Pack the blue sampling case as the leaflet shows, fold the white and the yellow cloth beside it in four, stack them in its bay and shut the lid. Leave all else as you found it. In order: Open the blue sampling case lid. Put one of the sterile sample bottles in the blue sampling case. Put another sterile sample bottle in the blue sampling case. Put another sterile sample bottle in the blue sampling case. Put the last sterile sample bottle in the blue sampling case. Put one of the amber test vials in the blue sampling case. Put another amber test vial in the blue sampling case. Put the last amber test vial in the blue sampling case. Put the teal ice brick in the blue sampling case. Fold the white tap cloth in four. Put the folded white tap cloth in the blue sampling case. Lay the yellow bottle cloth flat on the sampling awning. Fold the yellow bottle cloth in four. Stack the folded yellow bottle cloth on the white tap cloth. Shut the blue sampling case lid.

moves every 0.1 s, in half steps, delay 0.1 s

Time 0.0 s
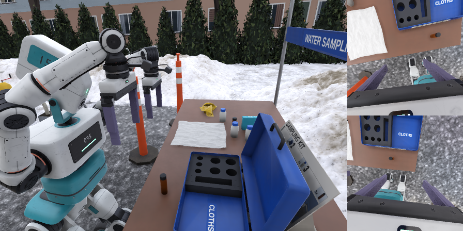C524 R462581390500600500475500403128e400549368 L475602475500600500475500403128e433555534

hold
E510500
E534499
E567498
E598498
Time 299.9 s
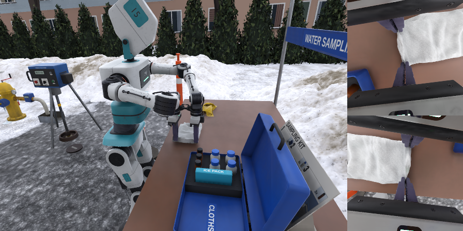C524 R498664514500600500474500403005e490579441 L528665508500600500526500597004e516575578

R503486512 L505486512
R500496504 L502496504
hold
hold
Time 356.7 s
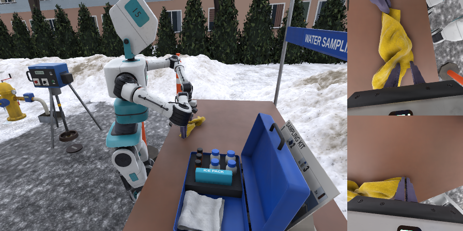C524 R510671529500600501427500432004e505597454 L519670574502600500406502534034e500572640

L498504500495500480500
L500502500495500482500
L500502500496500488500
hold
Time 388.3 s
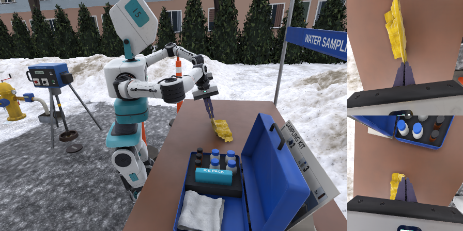C524 R548627503524597498403524508002e499564437 L554627577525597498403525508003e496550640

R448538502500500510500 L448538506502500512500
R450540502500500510500 L450540506502500510500
R452540502500500512500 L450538506502500510500
R450538502500500512500 L450540506502500512500
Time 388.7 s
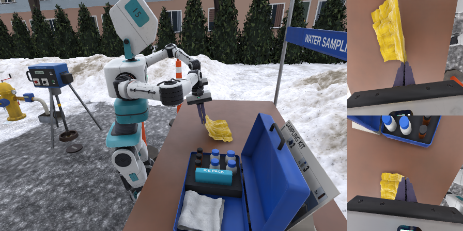C524 R537635504517598499402517508002e497566435 L543635578517598498402517509003e496552642

R450538502500500510500 L450540506502500512500
R450540502498500510500 L448540506500500510500
R450538502498500510500 L448538506500500510500e498510508
R450538504500502510500 L450538508502500510500
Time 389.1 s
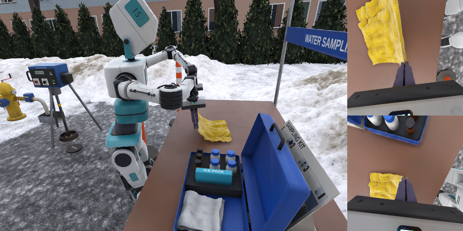C524 R526643505510599499401510508002e497570434 L533643579510599499401510509003e496555645

R450538504500502508500 L450538508502500508500
R450538504500500508500 L450538508502500508500
R450536504500500508500 L450536508502500508500
R450536504500500508500 L450536508502500508500
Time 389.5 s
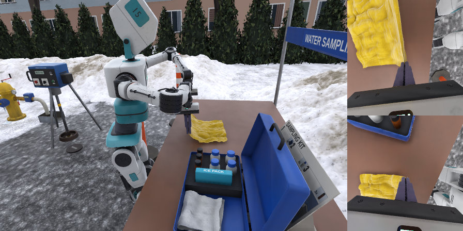C524 R516651506504600500400504508002e496574434 L522651580505600500401505509003e495558646

R454534502500500508500e500512502 L452536508500500508500
R458532502e502510502 L458534508500500506500e500510502
R462528504 L462530506
R466526501498500502500 L466524503
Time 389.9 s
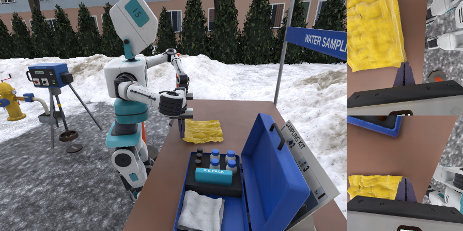C524 R506658507501600500400501509002e496577434 L513658581501600500400501509003e495561648

R470524499 L470522505
R474520499500500502500 L474520505
R480516499 L478516503
R486512499 L484512503
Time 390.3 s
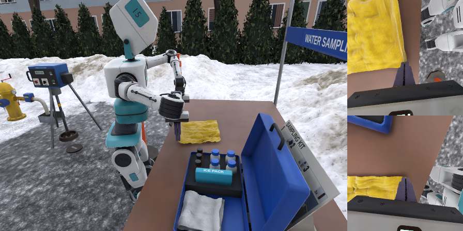C524 R501663508500600500400500508002e496580434 L507663581500600500400501509003e495563649

R490508498 L490508502
hold
hold
hold
R498502498498500510500 L496502502502500510500
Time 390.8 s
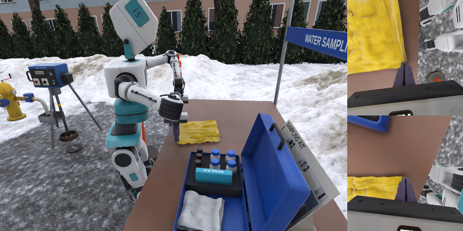C524 R499664508500600500400500509002e496581434 L506664581500600500400500509003e495564649

R496502500501500518500 L496504502503500520500
R496504500501500524500 L496506502503500526500
R496504500501500528500 L494504502505500528500
R496504502501500530500 L494502500505500530500
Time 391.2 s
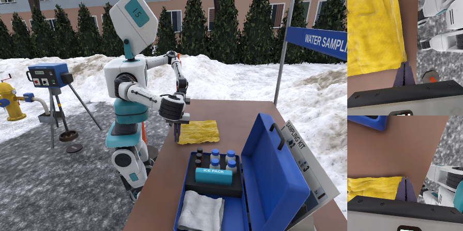C524 R499664508489599501401489508002e496581435 L506665582488599501401488509003e496566647

R496502502501500530500 L494502500503500530500
R496502502501500526500 L494502500501500528500
R496502502501500522500 L496500498501500522500
R498500500500500512500 L496500498502500512500
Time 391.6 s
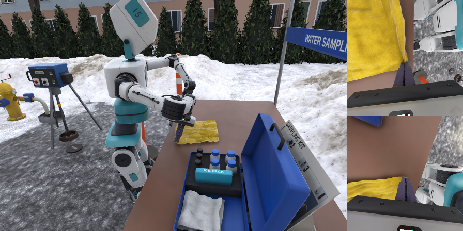C524 R498665509468595502406468508002e499583437 L505665582467594503406467508003e499570642

hold
hold
hold
R500500500500500500540 L502500500500500500540
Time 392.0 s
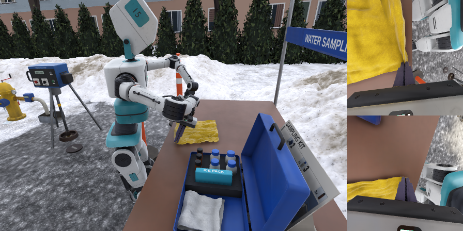C524 R498665509463593502408463508002e499583438 L504665581462593504408462508003e500572641

R500500500500500502540 L500500500500500500540
R500500500500500502540 L500500500500500500540
R500500502500500500535 L500500500500500500540
L500500500500500500522
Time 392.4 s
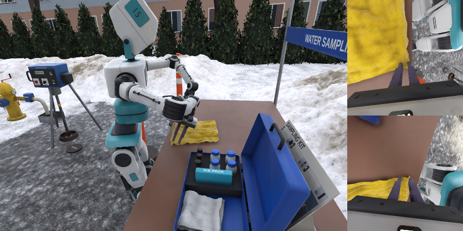C524 R498665509462593503408462508036e499584438 L504665581462593504408462508028e500572641

hold
hold
hold
hold
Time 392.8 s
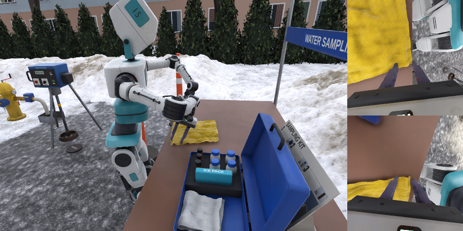C524 R498665509462593502408462508050e499584438 L504665581462593504408462508050e500572641

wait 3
R502486498500500496484 L502486500500500496484e498482502
R504468496500500490500e494478488 L504470502498500492500
R508452496499500484500e491466484 L510452502497500484500
R516442497499500480500e489466482 L518442501497500480500
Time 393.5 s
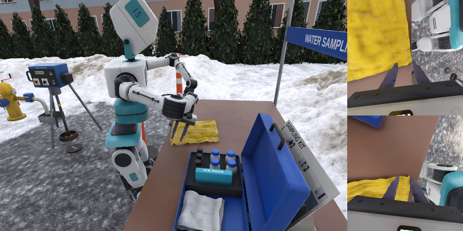C524 R499660508467595502406467508034e499581437 L505660582467594503406466508050e499568642

R538446498499500480500e496470492 L538446498497500480500
R560454500499500480500e504468504 L558454496497500480500
R574466503499500482500 L572466497499500482500
R578474507497500486500 L578474497499500484500
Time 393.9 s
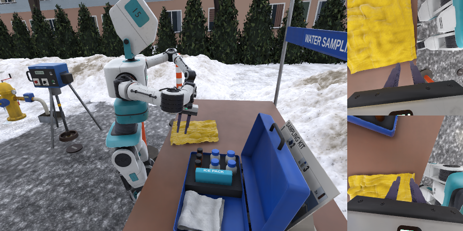C524 R509649508483598502402483508034e498574435 L515649581482598501402482508034e496560645

R580482507497500486500 L580482495499500486500
R582488509499500486500 L582488495499502486500
R582496509500500488500 L582494497500502488500e511500478
R582500509500500490500 L582500497500500490500e515502469
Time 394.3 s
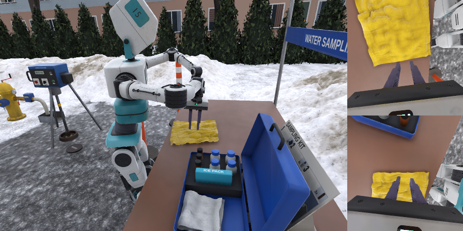C524 R527645510493600501401493509034e501571440 L533645580493600501401493509034e498559642

R580506511500500492500 L580506499500498492500e517510467
R580510511500500494500 L578510499500500494500e517516465
R577516511500500494500 L576514501500500494500
R569518511500500494500 L568518501500500494500
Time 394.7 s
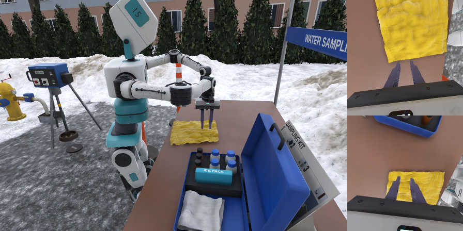C524 R545647512497600501400497509034e506572447 L550647580497600500400497509034e502561634

R552516508 L554518500
R536512505500500496500 L538514500500500496500
R520508503 L518508501
R506502502
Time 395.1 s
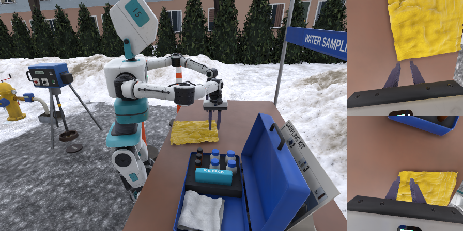C524 R555650514500600500400500509034e510574454 L561650580499600500400499509034e505566627

L500500500
hold
R500502500 L502502500
R504512500500496500500 L508512498
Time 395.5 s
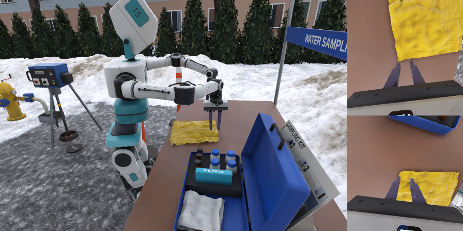C524 R555650514500600500400500509034e510574454 L561650580500600500400500509034e505566627

R510526500500492500500 L512524496500498500500
R512536500500490500500 L514534495500496500500
R510542500500490500500 L514540495498496500500
R506544500500492500500 L508544498498496500500
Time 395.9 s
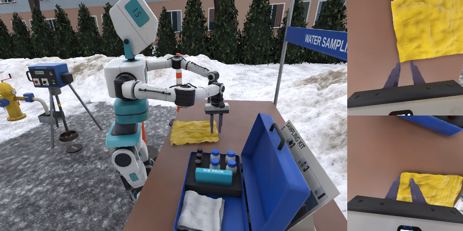C524 R557655514500600500400500504034e511576455 L563655580500600500400500507034e506570624

R502544500498494500500 L504544498e502516488
R502538500 L502540500e502516490
R502532500e500508504 L500532500
R500518502e500500502 L500518500
